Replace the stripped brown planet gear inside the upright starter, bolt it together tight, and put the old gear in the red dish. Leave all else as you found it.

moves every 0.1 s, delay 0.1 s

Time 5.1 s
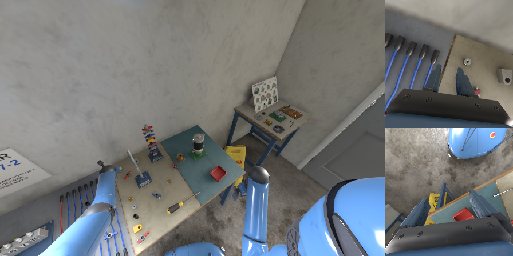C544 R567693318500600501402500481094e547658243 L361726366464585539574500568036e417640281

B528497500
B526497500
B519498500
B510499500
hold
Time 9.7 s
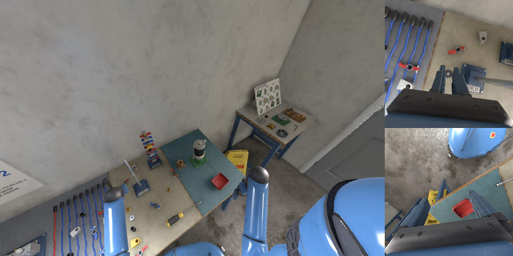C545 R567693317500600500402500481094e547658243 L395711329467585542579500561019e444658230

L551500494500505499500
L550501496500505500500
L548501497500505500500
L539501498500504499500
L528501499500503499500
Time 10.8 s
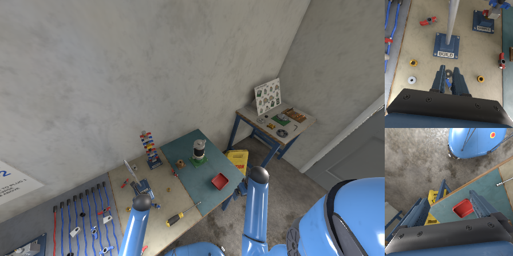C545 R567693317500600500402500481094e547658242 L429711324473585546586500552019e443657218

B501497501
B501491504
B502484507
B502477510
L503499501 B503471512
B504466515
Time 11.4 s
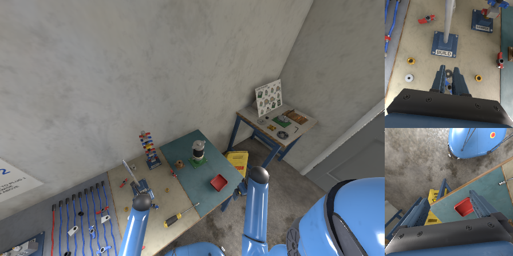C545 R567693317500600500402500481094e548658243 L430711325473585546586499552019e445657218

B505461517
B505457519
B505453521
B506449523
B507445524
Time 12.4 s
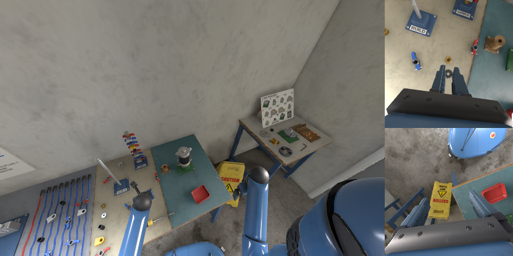C545 R567693317500600500402500481094e547658243 L429711325473585546586500552019e443657218

B507440527
B508441526
B507443525
B506446524
B506450523
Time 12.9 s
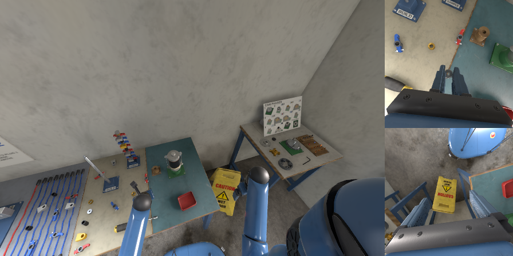C545 R567693317500600500402500481094e547658243 L429711325473585546586500552019e443657218

B506453521
B505458519
B504463516
B503468514
B503474511
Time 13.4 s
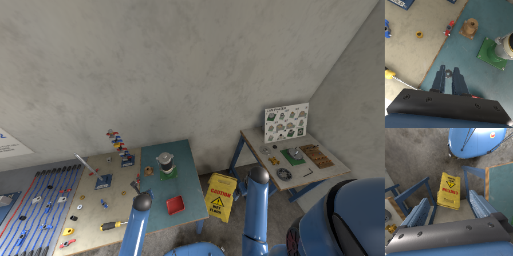C545 R566694317500600500402500481094e548658243 L429711324473585546586500552019e444657218

B502480509
B501486506
B501492504
hold
hold
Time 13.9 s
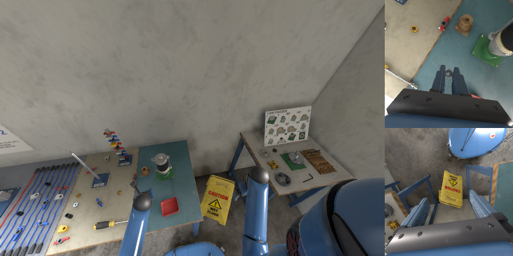C545 R566694317500600500402500481094e546658242 L429711324472585546586500552019e443657218

hold
hold
hold
hold
L505508501
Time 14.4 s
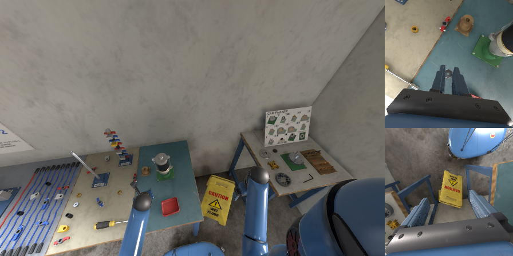C545 R567693317500600500402500481094e547658243 L430711325473585546586500552019e443657218

L510518502
L514528503
L517534503
L514532503500501500500
L509526502
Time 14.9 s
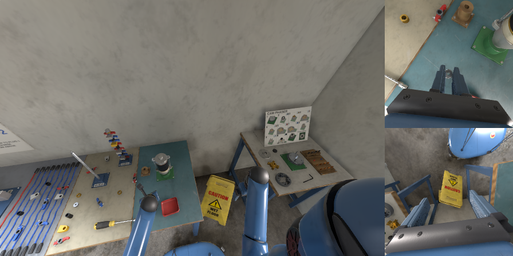C545 R567693317500600500402500481094e547658243 L435722326472585546586500552019e442658221

L505519500
L502513499
L500507499
hold
hold
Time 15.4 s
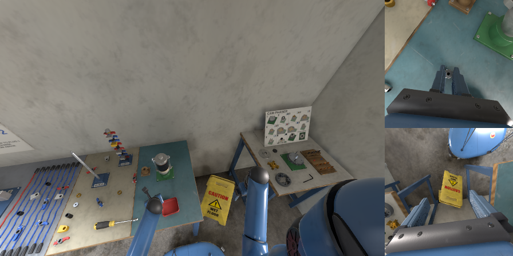C545 R567693317500600500402500481094e547658242 L438732326473585546586500551019e442658224

L500500500
hold
L500500500500500500515
hold
hold
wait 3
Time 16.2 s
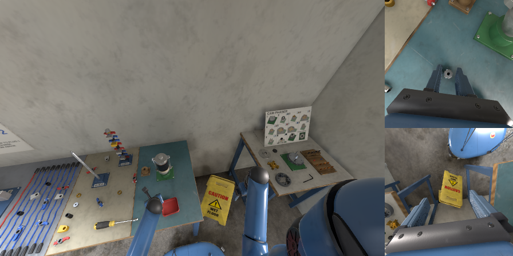C545 R567693317500600500402500481094e547658242 L438732326473585546586500551034e442658224

R494500503501501502500 L500493500
R482500509502503506500 L500481500
R468501515503506512500 L503471503500501500487
R456501522504510519500 L508464509501503500500
R448500526503513525500 L513460515502505501500
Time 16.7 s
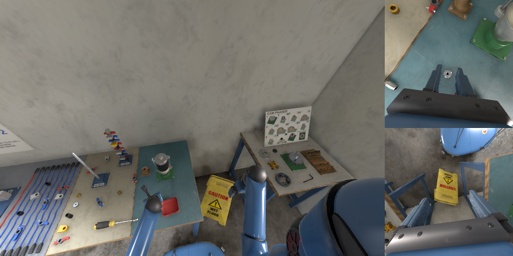C545 R561694319494600503401494485094e548658244 L438727326473585546586500551034e442658223

R446499526500516529500 L515458519502506501500
R445499526495519531500 L517457521502506501500
R445498526491521532500 L519457521503507501500
R446497526487522533500 L519458522503507501500
R447497525483523533500 L519459522503507501500
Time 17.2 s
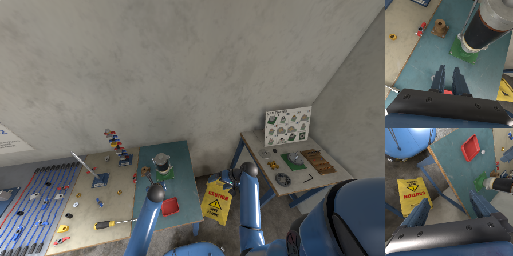C545 R529694334444582510420443519094e549658251 L447702337477582552592500540021e443658228

R447496525478524533500 L519458522503507501500
R448496526473524533500 L520458522503508501500
R450497526470523532500 L520460523503508501500
R452498526467522531500 L520461523503507501500
R454500526464522530500 L518467521502507501500
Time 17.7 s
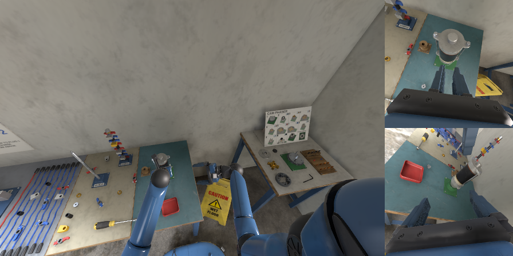C545 R500692348410542515481433572094e550658260 L458679349483579560596500527021e446658241

R456502525463521529500 L515479516502506501500
R463504522466517524500 L509489510
R473507517473513518500 L504496504501501500500
R483507510483508511500
hold
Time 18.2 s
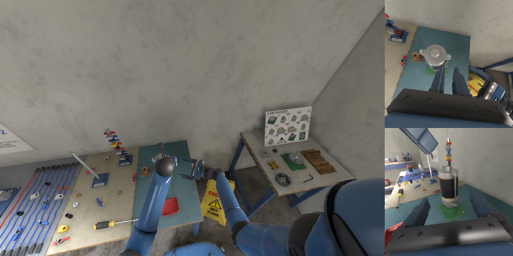C545 R479694361405511531530493595094e547656270 L465668356487577563598501519021e449656250

R499500501499501501500
hold
hold
R500500500 L498501508490500498500
L496503516480500496500
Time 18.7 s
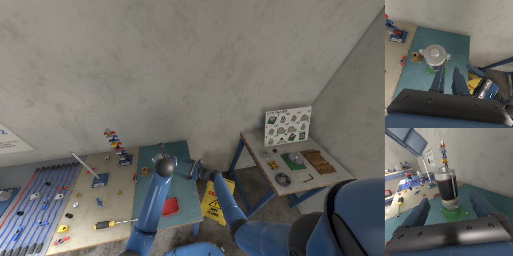C545 R477695362406509533533500594094e546656271 L464669356487576563598500519021e449656250

L495508522475500495500
L495515523472500494500
L495517523470500494500
L495519519473500495500
L496521515478499496500
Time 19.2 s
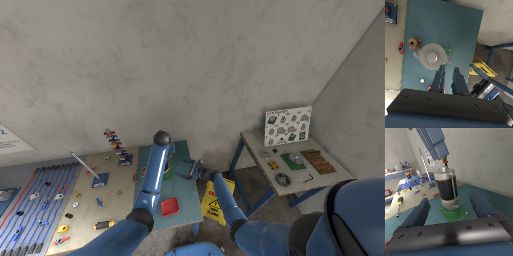C545 R477695362406509533533500594094e546656271 L462675367496598521598500519021e452644280

L498520507487499498500
L499515501496500499500
L500509499
hold
hold
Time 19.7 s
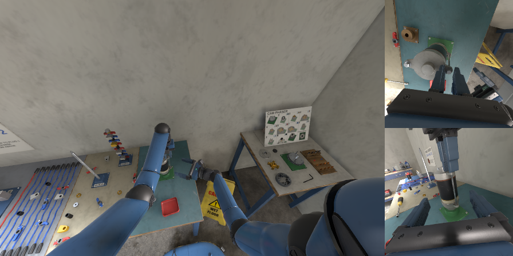C545 R477695362406509533533500594094e546656271 L461684372500600499598500519021e451634293

hold
hold
L500500499500500500479
L500500499
hold
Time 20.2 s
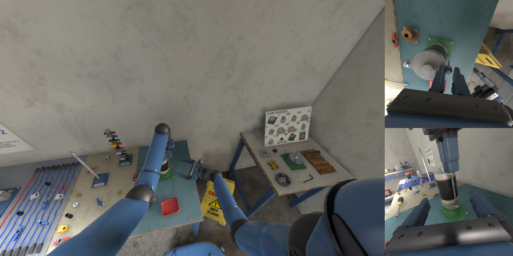C545 R477695362406509533533500594094e546656271 L461684372500600500598500519021e451634293

hold
hold
hold
L500500500500496500500
L500500500500475500500
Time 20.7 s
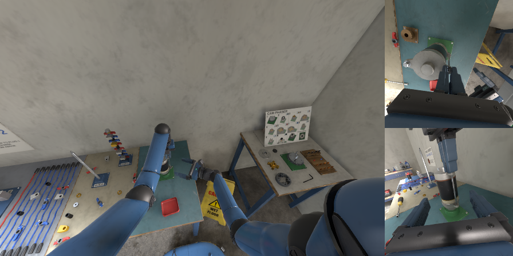C545 R477695362406509533533500594094e546656271 L461684372500600500598500519009e451634293

L500500500500453500500
L500500500500444500500
L500500500500442500500
L500500500500442500500
L499500499500442500500
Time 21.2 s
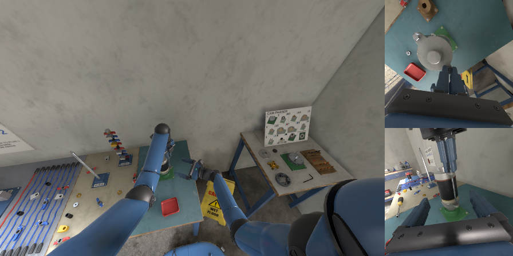C545 R477695362406509533533500594094e546656271 L461684372500600500554500584009e451634293

L499500499500442500500
L499500499500442500500
L500500499499442500500
L500500499499441500500
L500500499499442500500
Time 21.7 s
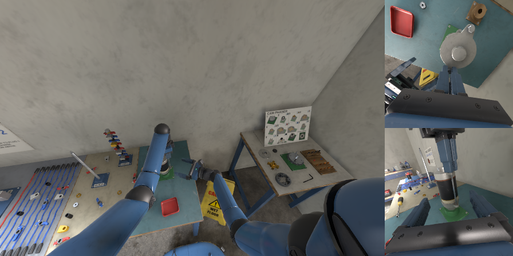C545 R477695362406509533533500594094e546656271 L461684372500600500448500586009e451635293

L500500499500442500500
L500500499500442500500
L500500499499442500500
L500500499499442500500
L500500499500442500500
